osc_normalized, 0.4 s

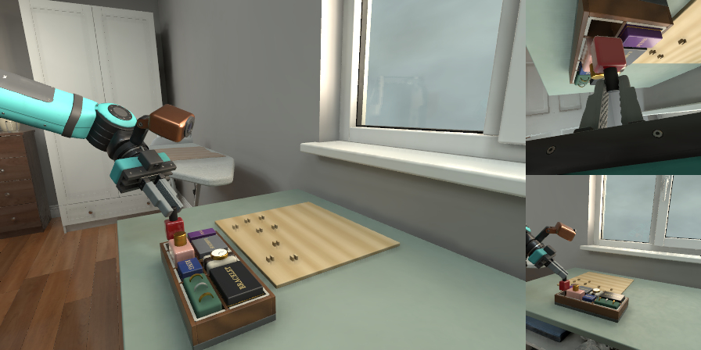R 645 98 117, 50 -56 -66, 74 68 -1, 15. Camera 685 -452 297, 24 94 -23, 97 -26 -3

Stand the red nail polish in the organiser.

[0.000, 0.002, -0.150, 0.000, 0.000, 0.000, 0.84]
